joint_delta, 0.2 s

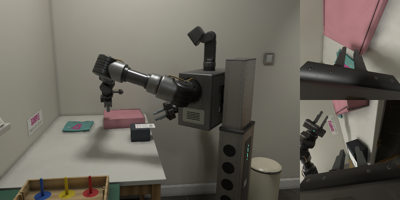R joints 47 39 -87 144 9 -54 -41, 400 -11 98, 57 76 -31, -19 -25 -95, 30. L joints 112 27 -121 91 -35 5 26, 680 132 139, 43 -40 -81, -58 56 -59, 23. Torso joints 597. Base. Camera -487 1250 534, 58 -79 -21, -80 -59 0

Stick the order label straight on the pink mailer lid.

R327469678498408523433500 L504499502515493494512498 B500500500
